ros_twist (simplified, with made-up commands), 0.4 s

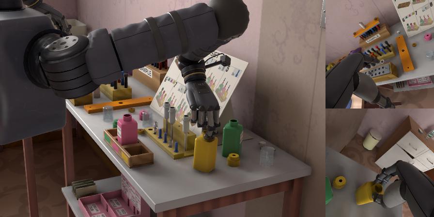R 461 -247 928, 0 -2 -100, -42 -91 2, 17, tips 14 29 124, 24 61 126, 6 62 125, -10 40 63, -21 39 56. L 397 395 1080, 0 0 -100, -100 0 0, 96, tips 15 12 123, 21 -106 124, 4 -106 125, -13 -107 122, -28 -104 102. Base. Camera -428 -1013 1413, 65 68 -34, 73 -68 1

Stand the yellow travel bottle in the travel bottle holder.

right_twist: {linear: {x: -0.069, y: 0.105, z: 0.077}, angular: {x: 0.00, y: 0.00, z: 0.68}}
right_gripper: {position: 0.002}
right_thumb: {thumb_x: 0.000, thumb_y: 0.000, thumb_z: 0.000}
right_index: {index_x: 0.000, index_y: 0.000, index_z: 0.000}
right_middle: {middle_x: 0.000, middle_y: 0.000, middle_z: 0.000}
right_ring: {ring_x: 0.000, ring_y: 0.000, ring_z: -0.004}
right_little: {little_x: -0.001, little_y: 0.000, little_z: -0.004}
left_twist: {linear: {x: 0.000, y: 0.000, z: 0.000}, angular: {x: 0.00, y: 0.00, z: 0.00}}
left_gripper: {position: 0.096}
left_thumb: {thumb_x: 0.000, thumb_y: 0.000, thumb_z: 0.000}
left_index: {index_x: 0.000, index_y: 0.000, index_z: 0.000}
left_middle: {middle_x: 0.000, middle_y: 0.000, middle_z: 0.000}
left_ring: {ring_x: 0.000, ring_y: 0.000, ring_z: 0.000}
left_little: {little_x: 0.000, little_y: 0.000, little_z: 0.000}
cmd_vel: {linear: {x: 0.000, y: 0.000}, angular: {z: 0.000}}
